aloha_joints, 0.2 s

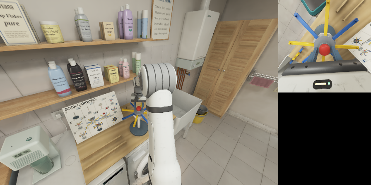R joints 14 22 100 0 58 -166, 564 -123 1143, 0 0 -100, 46 89 0, 46. Torso joints 604. Base. Camera 6 115 1658, 78 -34 -52, -40 -92 0
[0.238, 0.385, 1.746, -0.003, 1.011, -2.899, 0.42, 0.604, 0.000, 0.000, 0.000]

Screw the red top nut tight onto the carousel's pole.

[0.238, 0.384, 1.745, -0.004, 1.013, -2.900, 0.26, 0.604, 0.000, 0.000, 0.000]
